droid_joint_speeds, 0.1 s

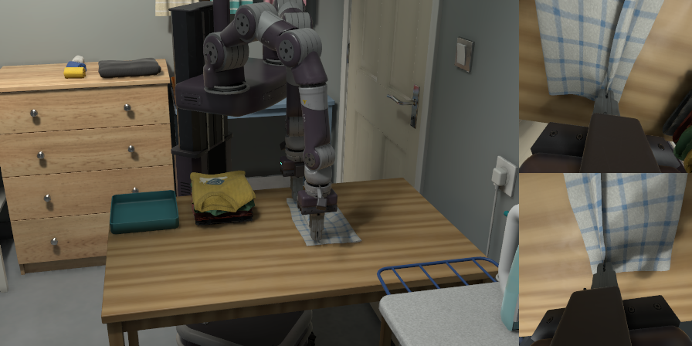R joints 21 55 39 77 0 10 -150, 397 -320 25, -1 1 -100, 78 62 0, 2. L joints -58 62 24 90 -3 4 9, 249 -110 24, 0 0 -100, -78 -62 0, 2. Torso joints 842. Base. Camera 907 -1661 792, -42 82 -38, 89 45 -1

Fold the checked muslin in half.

[0.06, -0.02, 0.05, 0.04, 0.03, -0.11, -0.06, 0.94, -0.07, 0.03, 0.00, -0.03, 0.01, 0.01, 0.06, 0.94, 0.000, 0.000, 0.000, 0.00]
